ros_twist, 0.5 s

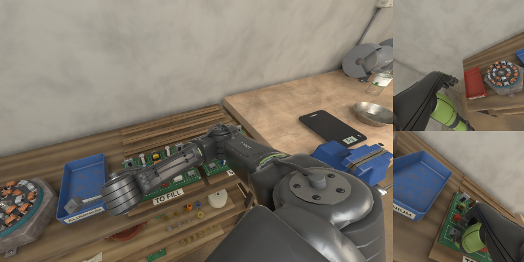R 414 -84 27, 4 -2 -100, 91 -40 4, 2, tips 15 33 124, 16 55 126, 6 45 63, -10 43 56, -22 42 51. L 461 372 329, 0 0 -100, -100 0 0, 96, tips 15 12 123, 21 -106 124, 4 -106 125, -13 -107 122, -28 -104 102. Base. Head -42 43. Camera 83 -53 545, 54 -48 -69, -66 -75 0

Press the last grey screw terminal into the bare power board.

right_twist: {linear: {x: 0.000, y: 0.001, z: 0.009}, angular: {x: 0.00, y: 0.00, z: 0.01}}
right_gripper: {position: 0.001}
right_thumb: {thumb_x: -0.001, thumb_y: -0.007, thumb_z: 0.005}
right_index: {index_x: -0.002, index_y: 0.008, index_z: 0.007}
right_middle: {middle_x: 0.000, middle_y: 0.000, middle_z: 0.000}
right_ring: {ring_x: 0.000, ring_y: 0.000, ring_z: 0.000}
right_little: {little_x: 0.000, little_y: 0.000, little_z: 0.000}
left_twist: {linear: {x: 0.001, y: 0.000, z: 0.000}, angular: {x: 0.00, y: 0.00, z: 0.00}}
left_gripper: {position: 0.096}
left_thumb: {thumb_x: 0.000, thumb_y: 0.000, thumb_z: 0.000}
left_index: {index_x: 0.000, index_y: 0.000, index_z: 0.000}
left_middle: {middle_x: 0.000, middle_y: 0.000, middle_z: 0.000}
left_ring: {ring_x: 0.000, ring_y: 0.000, ring_z: 0.000}
left_little: {little_x: 0.000, little_y: 0.000, little_z: 0.000}
cmd_vel: {linear: {x: 0.000, y: 0.000}, angular: {z: 0.000}}
head: {pan: 0.00, tilt: 0.00}
